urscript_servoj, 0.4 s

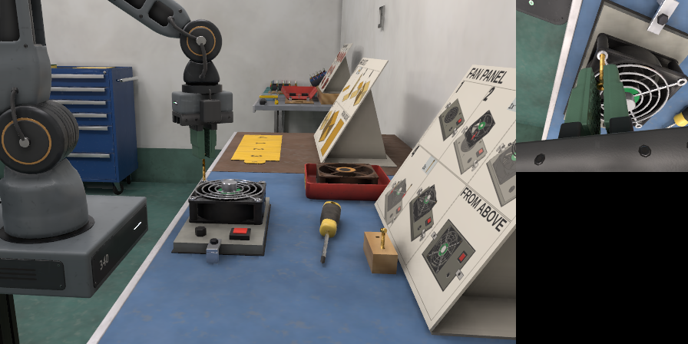R joints -11 -10 134 0 57 -111, 335 56 113, 0 0 -100, 85 53 0, 8. Torso joints 398. Base. Camera 503 -768 288, -8 97 -25, 100 9 1
servoj([-0.1996, -0.1780, 2.3352, -0.0010, 0.9865, -1.9338])
rq_move(234)
set_torso([0.398])
set_base([0.000, 0.000, 0.0000])

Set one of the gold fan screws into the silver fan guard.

servoj([-0.2041, -0.1729, 2.3400, -0.0010, 0.9765, -1.9293])
rq_move(255)
set_base([0.000, 0.000, 0.0001])
